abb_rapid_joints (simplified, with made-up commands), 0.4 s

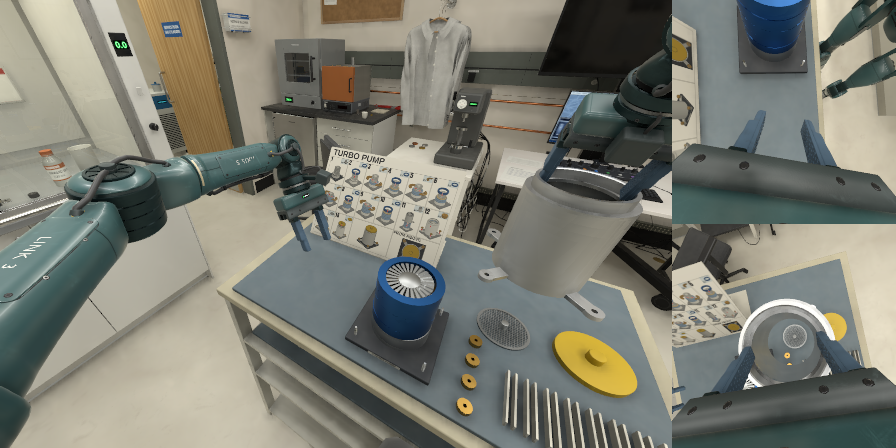R joints 120 49 -94 96 -92 95 65, 527 -274 385, 41 -14 -90, -34 -94 -1, 87. L joints 92 25 -98 50 -56 91 -101, 566 155 180, -26 -38 -89, -82 57 0, 50. Torso joints 461. Base. Head 11 34. Camera 117 17 547, 81 16 -57, 20 -98 0
T_ROB_R: MoveAbsJ [119.7,48.9,-94.0,95.7,-91.8,95.4,64.9], v10, fine, tool0;
T_ROB_R: g_MoveTo 86.6;
T_ROB_L: MoveAbsJ [92.3,24.8,-98.4,49.7,-56.4,90.9,-101.1], v10, fine, tool0;
T_ROB_L: g_MoveTo 50.4;
Set_torso [461.2];
Set_base [0.0,0.0,0.0];
Set_head [11.5,34.4];

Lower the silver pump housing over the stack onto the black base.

T_ROB_R: MoveAbsJ [120.9,40.1,-93.1,99.0,-88.9,96.9,76.6], v300, fine, tool0;
T_ROB_R: g_MoveTo 103.5;
T_ROB_L: MoveAbsJ [92.3,25.1,-98.4,50.2,-56.4,90.7,-101.0], v10, fine, tool0;
Set_torso [462.0];
Set_base [0.1,0.0,0.0];
